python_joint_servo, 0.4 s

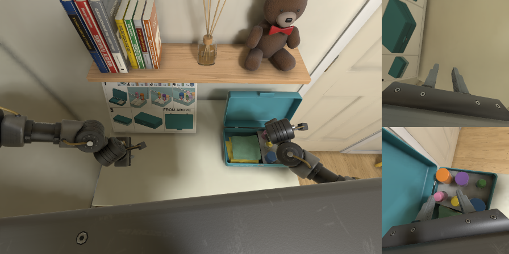R joints 3 38 -38 109 36 -88 81, 438 -413 919, 34 -42 -84, -92 -32 -21, 53. L joints 65 35 -117 108 -39 -50 53, 436 221 886, 37 -4 -93, -93 7 -37, 32. Torso joints 941. Base. Head -6 60. Camera 117 -7 1619, 49 -5 -87, -10 -99 0
right.servo_j([0.049, 0.660, -0.657, 1.899, 0.622, -1.529, 1.414])
right.gripper.move(0.053)
left.servo_j([1.128, 0.613, -2.048, 1.887, -0.673, -0.878, 0.924])
left.gripper.move(0.032)
torso.move(0.941)
base.move(0.000, 0.000, 0.000)
head.move(-0.101, 1.052)

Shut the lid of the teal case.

right.servo_j([-0.125, 0.286, 0.000, 2.006, 0.225, -1.311, 0.945])
left.servo_j([1.128, 0.613, -2.048, 1.883, -0.672, -0.874, 0.922])
